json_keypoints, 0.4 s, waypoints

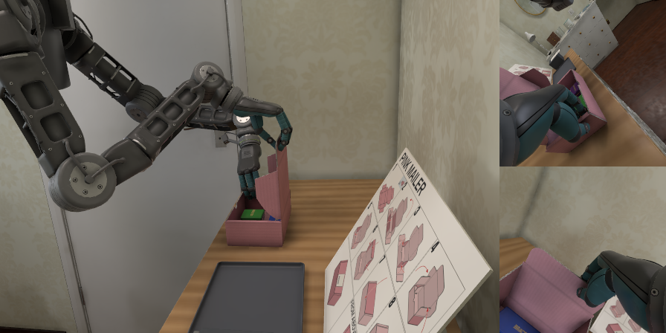R 557 -155 1054, 27 -8 -96, 92 -28 28, 0, tips 16 44 121, 21 55 124, 4 55 124, -13 53 122. L 525 19 873, 18 -8 -98, 39 92 0, 4, tips 17 -40 122, 23 -58 124, 4 -59 124, -12 -59 122. Base. Camera 305 -1058 1283, 19 94 -28, 97 -22 -7
{"right": {"points": [524.8, -145.4, 1169.0, 548.2, -151.7, 1051.0, 566.6, -157.3, 1056.7], "thumb": [16.4, 43.6, 121.5], "index": [20.8, 55.4, 124.5], "middle": [3.5, 54.6, 123.6], "ring": [-12.8, 53.1, 121.7]}, "left": {"points": [503.3, 28.4, 990.8, 529.8, 29.7, 873.1, 520.5, 7.8, 873.2], "thumb": [16.8, -39.8, 122.0], "index": [23.3, -58.1, 124.0], "middle": [4.5, -59.1, 123.8], "ring": [-12.3, -59.5, 121.5]}, "base": [0.0, 0.0, 0.000]}

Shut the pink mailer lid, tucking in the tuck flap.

{"right": {"points": [482.4, -131.8, 1149.3, 538.9, -148.5, 1044.3, 554.7, -153.4, 1055.5], "thumb": [19.4, 70.2, 106.9], "index": [19.8, 34.8, 114.3], "middle": [4.4, 48.0, 120.0], "ring": [-12.0, 47.8, 119.2]}, "left": {"points": [502.7, 28.0, 990.9, 528.3, 27.6, 873.2, 520.5, 9.2, 873.3], "thumb": [18.9, -67.8, 107.4], "index": [19.9, -38.8, 114.9], "middle": [4.0, -51.2, 120.4], "ring": [-12.1, -55.2, 120.3]}, "base": [0.1, 0.1, 0.000]}
